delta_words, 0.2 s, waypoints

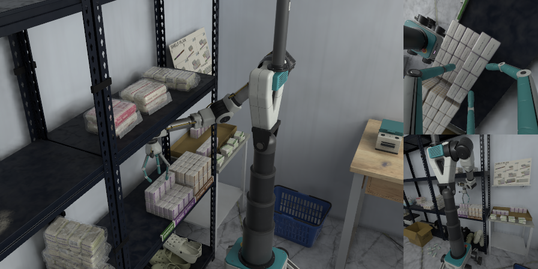R -224 1284 1849, 12 99 -6, -88 14 46, 81, tips 0 -47 199, 41 24 199, -40 24 199. Base. Camera 2117, 0 49 87, 100 0 0

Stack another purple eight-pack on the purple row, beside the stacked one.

R right 42 up 4 near 22 tipaway 0 open 1t500500500i501501500m499501500 B500500500
